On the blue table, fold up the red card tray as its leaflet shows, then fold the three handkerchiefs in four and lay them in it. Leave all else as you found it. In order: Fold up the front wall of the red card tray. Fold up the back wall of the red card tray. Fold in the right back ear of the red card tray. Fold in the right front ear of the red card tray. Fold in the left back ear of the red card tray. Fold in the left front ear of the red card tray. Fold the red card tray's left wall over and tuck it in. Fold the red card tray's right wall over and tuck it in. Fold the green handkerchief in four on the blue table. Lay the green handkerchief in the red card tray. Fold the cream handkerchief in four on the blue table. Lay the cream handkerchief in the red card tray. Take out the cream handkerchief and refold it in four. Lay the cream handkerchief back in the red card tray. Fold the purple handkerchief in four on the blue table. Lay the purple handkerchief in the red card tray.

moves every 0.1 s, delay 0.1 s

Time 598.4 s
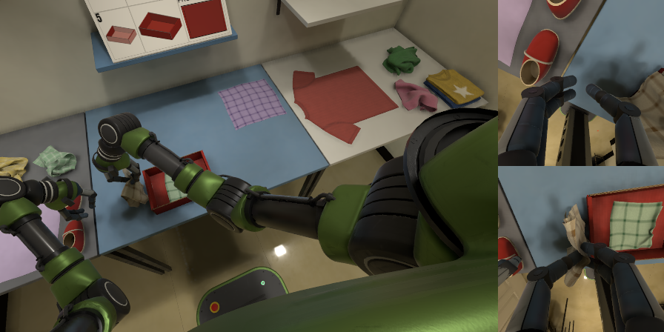C560 R403672339498600499593502538000t500494643i512508645m488507645e493631301 L369682317500600499565500576014t500516646i512485646m488485647e419648247

R523505509499500503500
R521504507
R517503506499500502500
R512502503
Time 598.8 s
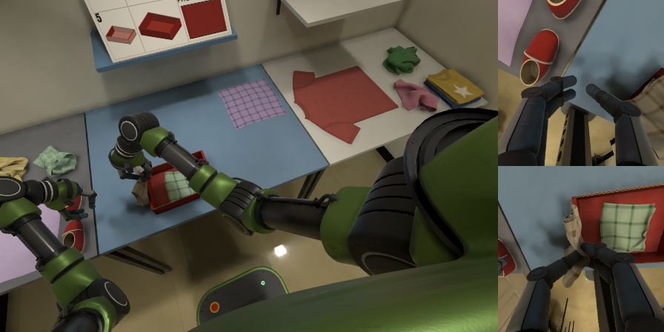C560 R411675343495600498592506538000t500494643i512508645m488507645e499636301 L369682317500600499565500576014t500516646i512485646m488485647e419648247

R507501502
hold
R502499500
hold
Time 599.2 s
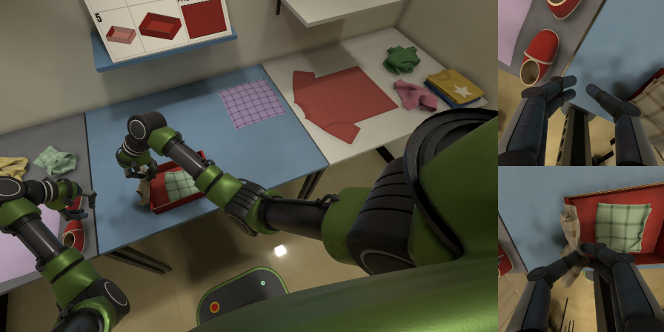C560 R414675344494600498592507538000t500494643i512508645m488507645e502637301 L369682317500600499565500576014t500516646i512485646m488485647e419648247

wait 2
R503500500
R505502501499500501500
R507505502499500502500
R509507502499500503500
R512509503499500503500
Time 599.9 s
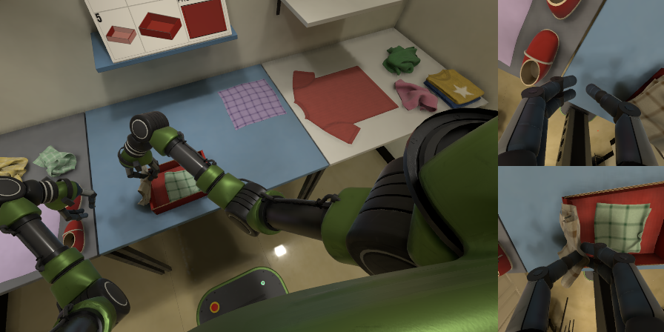C560 R415677344492600497592508538000t500494643i512508645m488507645e504638300 L369682317500600499565500576014t500516646i512485646m488485647e419648247

R514511504499500503500
R514513504499500504500
R514513504498500504500
R514513504498500504500
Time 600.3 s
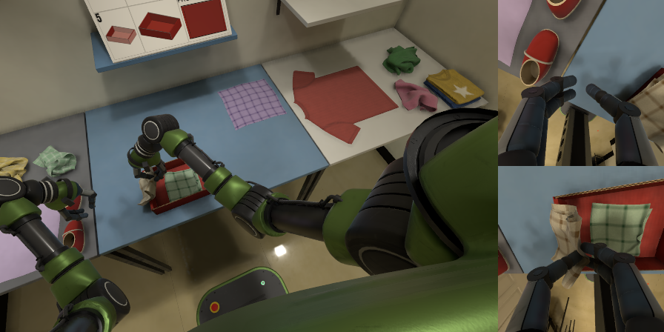C560 R419681346488599495592513538000t500494643i512508645m488507645e508641300 L369682317500600499565500576014t500516646i512485646m488485647e419648247

R514512505
R514512504499500503500
R514513504499500503500
R514513504499500504500
